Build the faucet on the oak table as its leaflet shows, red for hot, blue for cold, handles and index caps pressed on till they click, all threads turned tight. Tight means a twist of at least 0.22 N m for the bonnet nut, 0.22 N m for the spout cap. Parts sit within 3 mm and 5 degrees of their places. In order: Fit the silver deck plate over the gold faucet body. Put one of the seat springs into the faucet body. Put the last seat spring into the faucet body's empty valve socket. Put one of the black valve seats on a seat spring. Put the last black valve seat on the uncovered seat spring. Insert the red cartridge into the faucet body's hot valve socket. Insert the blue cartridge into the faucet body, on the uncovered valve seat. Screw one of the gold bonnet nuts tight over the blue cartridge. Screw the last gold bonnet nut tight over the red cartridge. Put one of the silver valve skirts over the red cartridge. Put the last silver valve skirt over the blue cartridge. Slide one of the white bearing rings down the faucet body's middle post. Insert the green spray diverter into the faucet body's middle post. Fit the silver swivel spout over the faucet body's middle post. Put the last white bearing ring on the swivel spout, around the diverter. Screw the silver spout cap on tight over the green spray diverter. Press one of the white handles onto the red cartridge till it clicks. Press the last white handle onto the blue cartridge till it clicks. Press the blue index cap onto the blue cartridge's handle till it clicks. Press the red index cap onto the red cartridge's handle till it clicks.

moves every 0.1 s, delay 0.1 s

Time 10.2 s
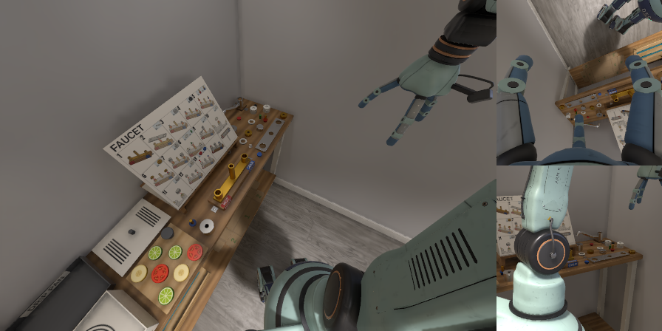C556 R588576337500600501401500488142t500418647i571541647m429541647e550507259

hold
B501499502
B503496507
B506492514
B509489522
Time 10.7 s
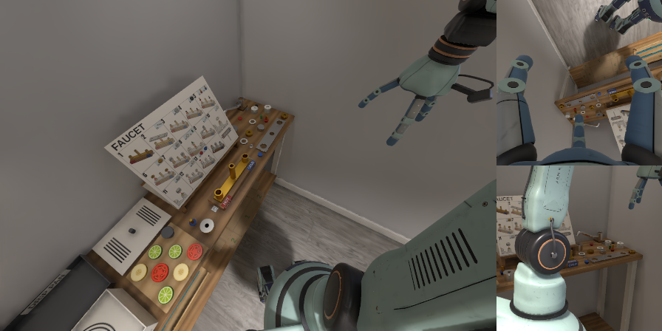C556 R588576337501600501401501488142t500418647i571541647m429541647e550507259

B512485529
B515481536
B517479542
B520476548
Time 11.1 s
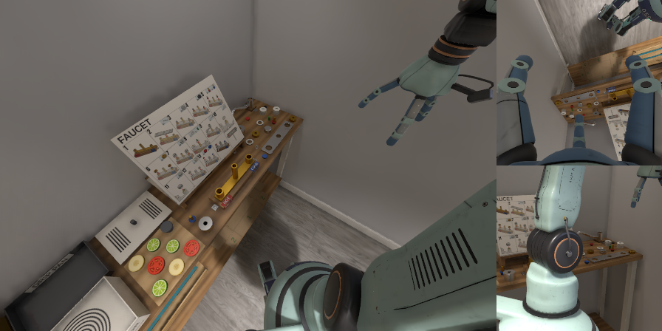C556 R588576337501600501401501488142t500418647i571541647m429541647e549507258

B522473553
B524470558
B526469562
B528468564
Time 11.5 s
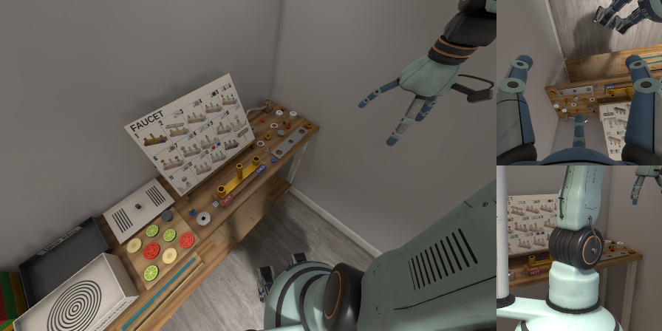C556 R588576337500600501401501488142t500418647i571541647m429541647e548507257

B529466568
B530465570
B531464572
B531463573
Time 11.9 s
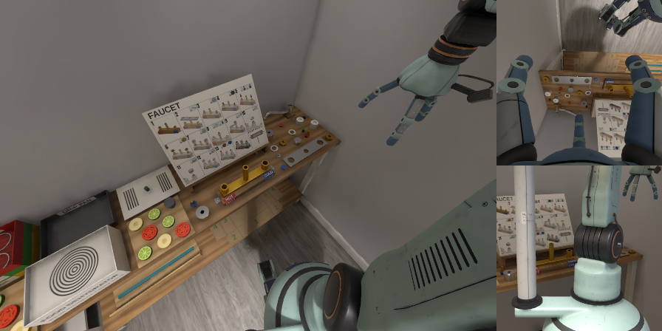C556 R588576337501600501401501488142t500418647i571541647m429541647e548507257

B531464572
B531465571
B530465570
B528466567
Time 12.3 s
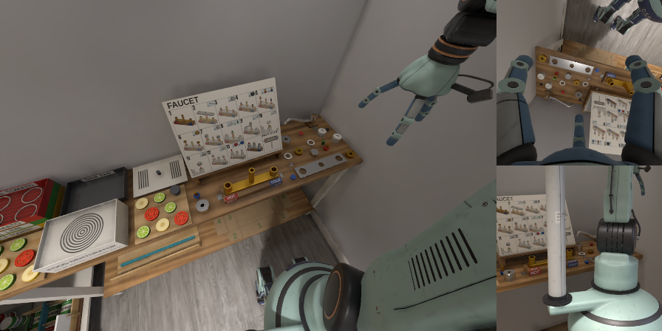C556 R588576337500600501401501488142t500418647i571541647m429541647e548507257

B528467565
B526469561
B524472557
B522474552
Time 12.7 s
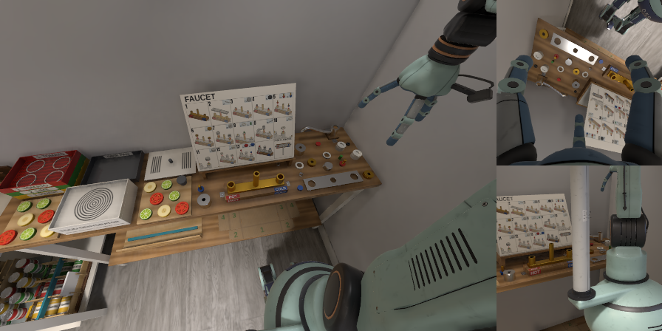C556 R587576337500600501401500488142t500418647i571541647m429541647e548507257

B519476547
B517479541
B514482535
B511486528
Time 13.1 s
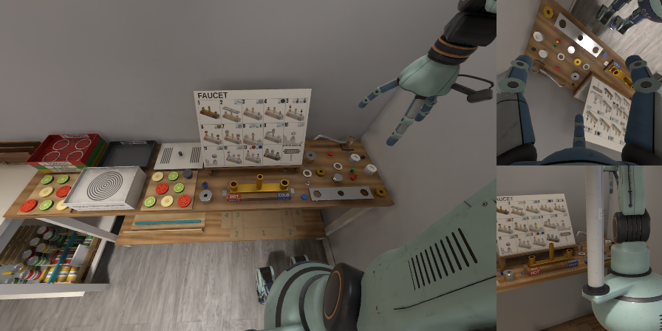C556 R587576337500600501401500488142t500418647i571541647m429541647e549507258

B509489521
B506493514
B502497506
hold
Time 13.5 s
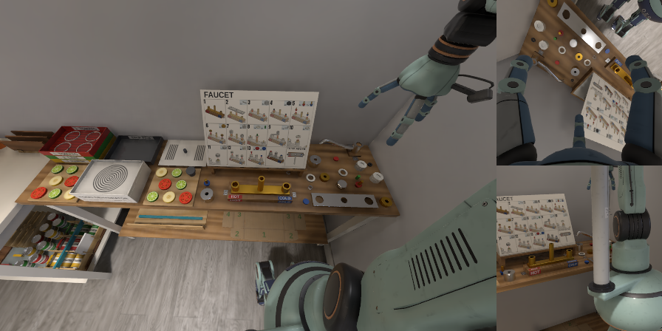C556 R587576337500600500401500488142t500418647i571541647m429541647e549507258

hold
hold
hold
hold
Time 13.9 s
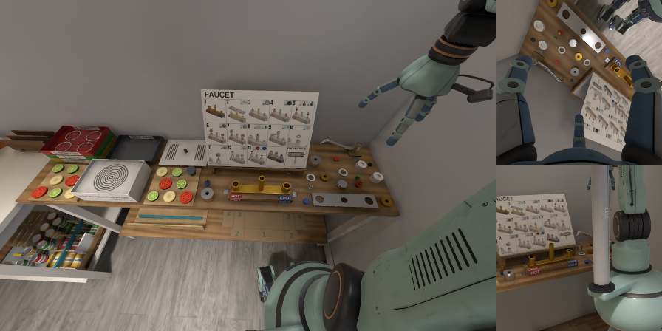C556 R588576337500600501401500488142t500418647i571541647m429541647e550507259

hold
R500506499500504500500t500502500i498499500m502499500
R501515497500509500500t500512500i490494500m510494500
R503527495500516500500i490494500m510494500
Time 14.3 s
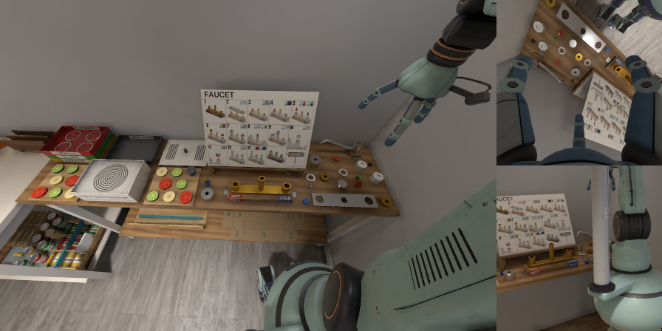C556 R588578337500600501400500492142t500420647i569540647m431540647e550507259

R504538494500523500500t500510499i491495499m509495499
R504545492500528500500t500507499i491495499m509495499
R504548492500530500500t500506500i490495500m510495500
R504550491500531500500t500505500i496497500m504497500
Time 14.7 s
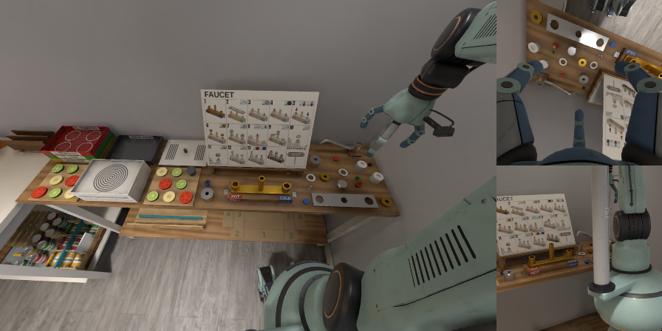C556 R589595334500600501404500528114t500434646i556532646m444532646e551507260

R505551491500531500500t500506500i496498500m504498500
R505550491500530500500t500498500i496497500m504497500
R504550491500530499500t500505501i485491500m515491500
R504551491500531499500t500503500i499500500m501500500
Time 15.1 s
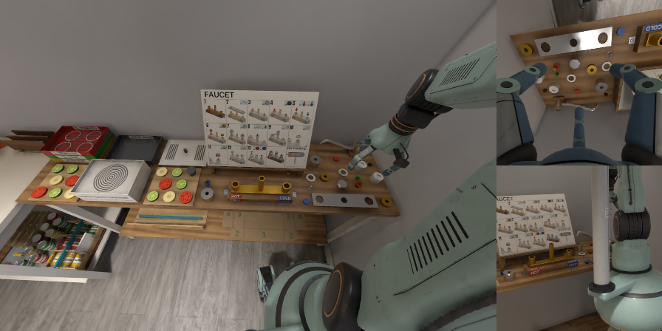C556 R591617330500600500427500568103t500437647i550529647m450529647e554509265

R504551492500532500500t500508500i495497500m505497500
R505550492500532500500t500501500i507504500m493504500
R505550491500531500500m495503500
R504546492500528500500
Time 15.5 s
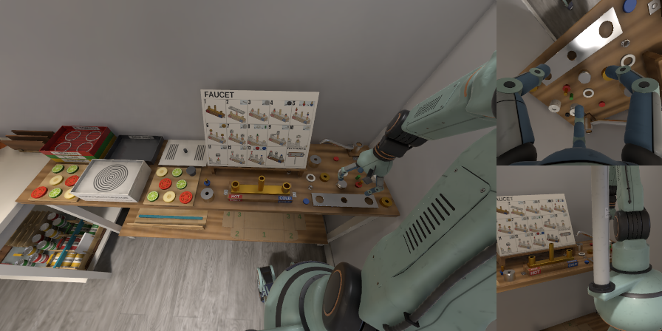C556 R594640327500600500467500594094t500443647i547527647m453527647e560514275

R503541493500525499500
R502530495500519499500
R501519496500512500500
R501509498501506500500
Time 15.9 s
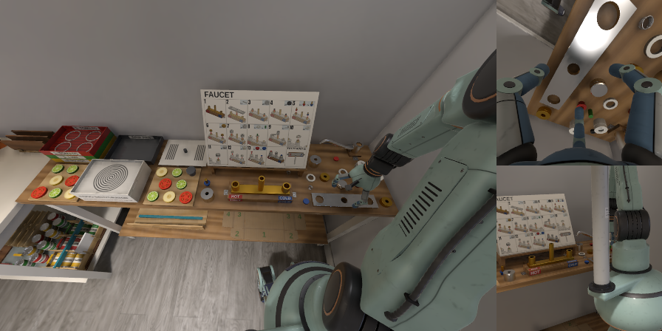C556 R595656324500600500500500600100t500442647i550529647m450529647e567520285

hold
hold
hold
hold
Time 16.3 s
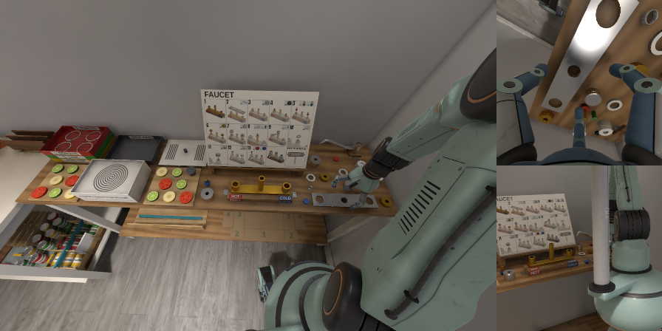C556 R595657324500600501503499600100t500442647i550529647m450529647e568521286

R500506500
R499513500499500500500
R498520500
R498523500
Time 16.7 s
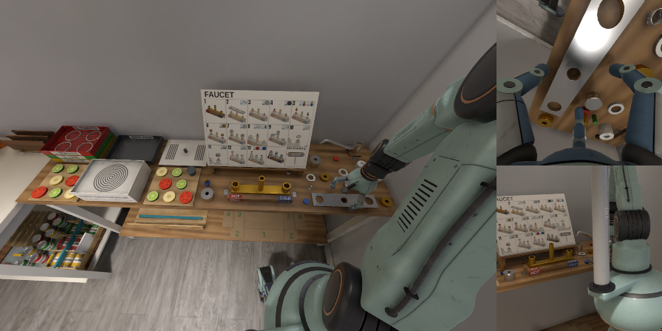C556 R595661324500600500503500600100t500442647i550529647m450529647e569523288

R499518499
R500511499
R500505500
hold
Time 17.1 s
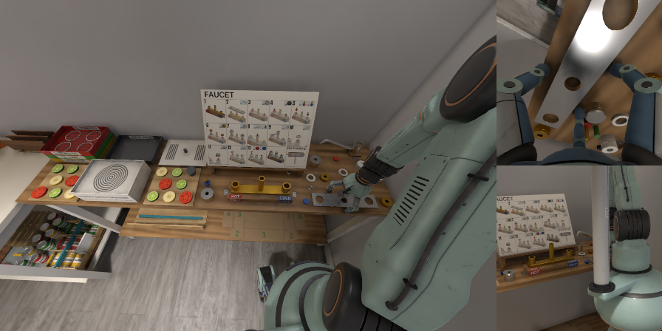C556 R594668324500600500503500600100t500442647i550529647m450529647e571527293

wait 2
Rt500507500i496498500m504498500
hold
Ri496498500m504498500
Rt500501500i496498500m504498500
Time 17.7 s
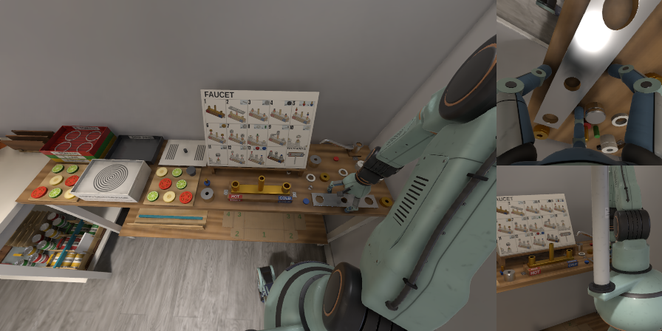C556 R594668324500600500503500600094t500447647i548528647m451528647e572528293

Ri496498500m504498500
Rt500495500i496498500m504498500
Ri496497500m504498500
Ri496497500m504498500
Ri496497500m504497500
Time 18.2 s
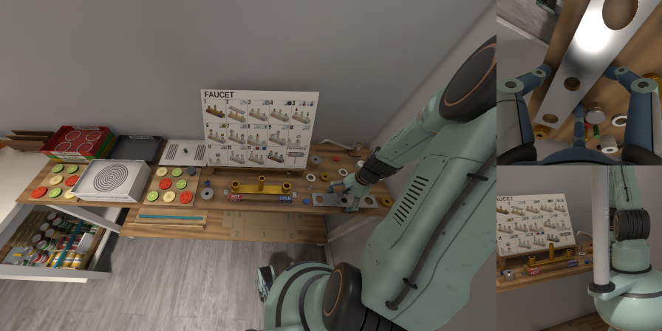C556 R594668324500600500503500600088t500444647i542524647m457525647e572528293

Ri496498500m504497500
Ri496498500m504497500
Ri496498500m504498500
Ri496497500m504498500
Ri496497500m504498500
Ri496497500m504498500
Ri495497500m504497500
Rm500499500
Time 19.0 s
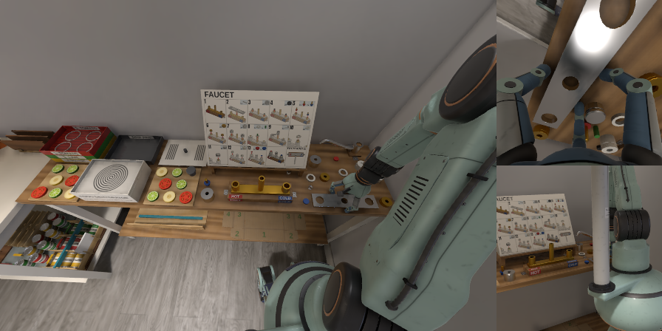C556 R594668324500600500503500600078t500444647i536521647m463522647e572528293

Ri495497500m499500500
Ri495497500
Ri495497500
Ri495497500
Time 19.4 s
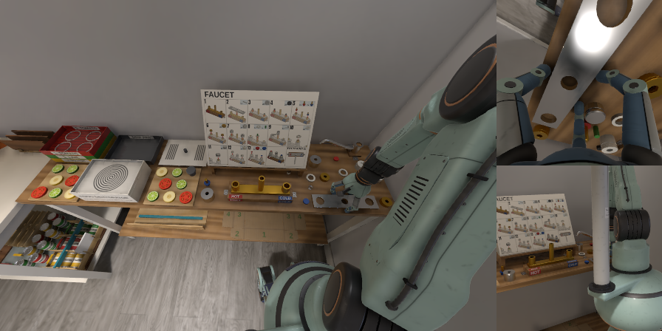C556 R594668324500600500503500600074t500444647i531518647m463521647e572528293

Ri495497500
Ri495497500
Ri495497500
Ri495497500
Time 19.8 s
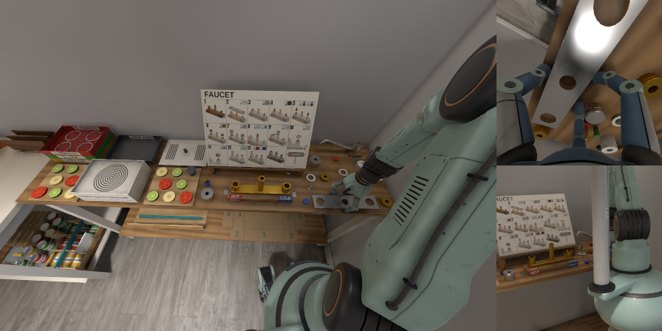C556 R594668324500600500503500600071t500443647i527516647m463521647e572528293

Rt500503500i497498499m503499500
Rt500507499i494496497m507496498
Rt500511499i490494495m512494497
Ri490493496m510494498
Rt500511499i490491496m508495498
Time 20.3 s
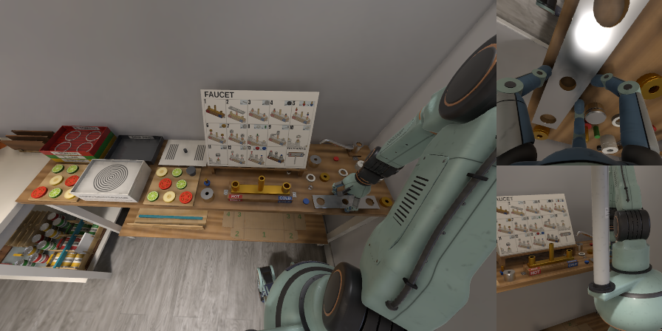C556 R594668324500600500503500600060t500446646i522516645m471518645e572528293

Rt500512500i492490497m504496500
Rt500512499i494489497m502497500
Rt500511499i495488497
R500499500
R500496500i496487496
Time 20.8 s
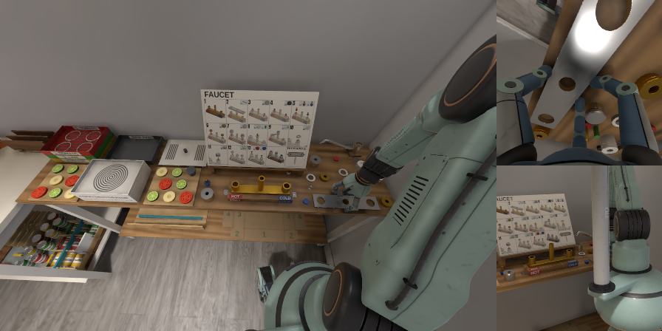C556 R594668324500600500503500600056t500447646i519516646m474516645e572528293

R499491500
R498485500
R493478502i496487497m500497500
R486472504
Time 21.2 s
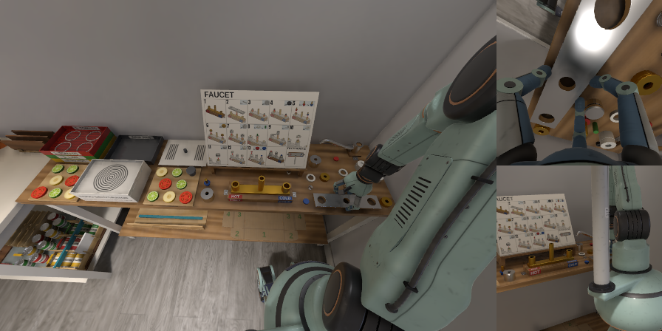C556 R594665324500600500503500600056t500446646i520515646m475516645e570525291

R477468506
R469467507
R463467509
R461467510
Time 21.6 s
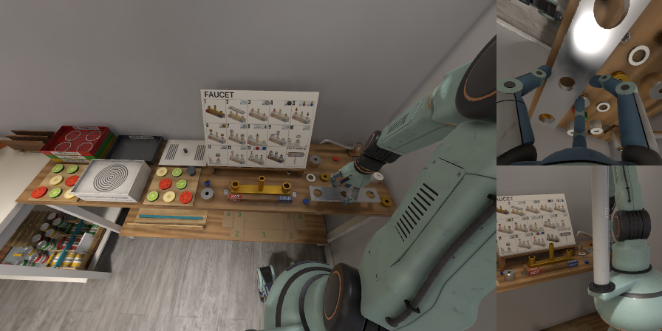C556 R585651326500600500503500600057t500446646i520514646m475516645e561518282

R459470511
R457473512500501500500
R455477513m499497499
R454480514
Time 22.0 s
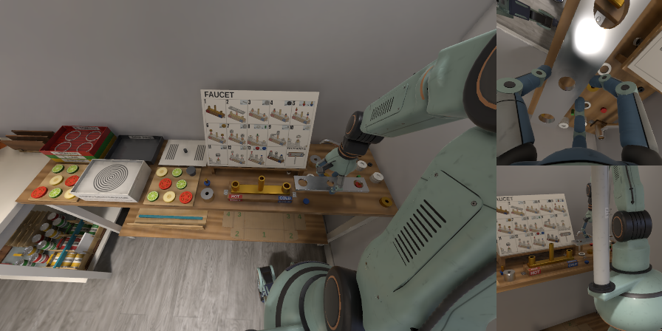C556 R567638331501600500504500600057t500446646i520514646m475516645e551512274

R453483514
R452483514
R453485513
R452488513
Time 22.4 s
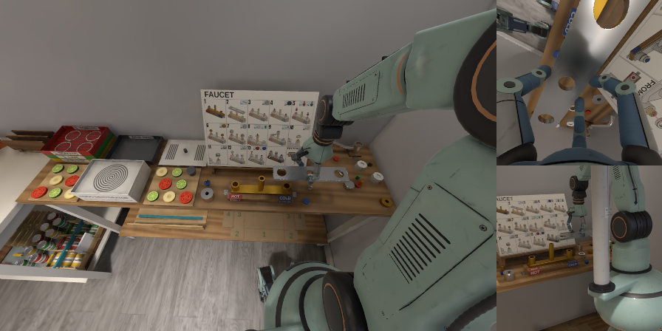C556 R546630336501600500504500600057t500446646i520514646m474515645e545511270

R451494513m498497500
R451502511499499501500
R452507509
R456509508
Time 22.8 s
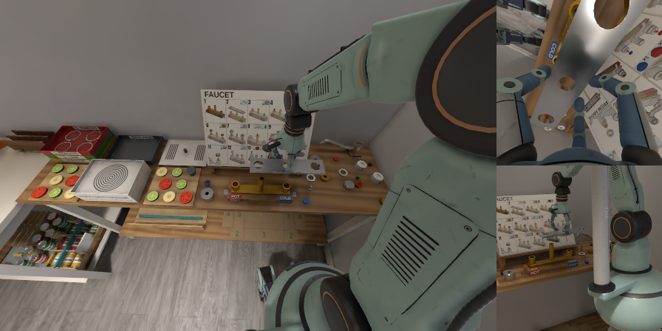C556 R524627341501600499504501600057t500445646i520514646m474515645e539512274

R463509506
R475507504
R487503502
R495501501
